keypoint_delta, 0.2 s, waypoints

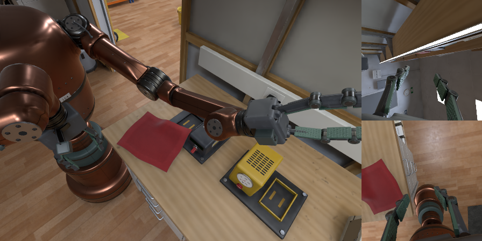R -273 495 252, 2 100 2, -65 3 -76, 75. L 300 206 176, 68 -62 -40, -61 -77 15, 75. Camera 1557, 2 78 62, 100 -3 0

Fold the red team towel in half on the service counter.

R500500510499500501502500499 L494507527469548406476544447
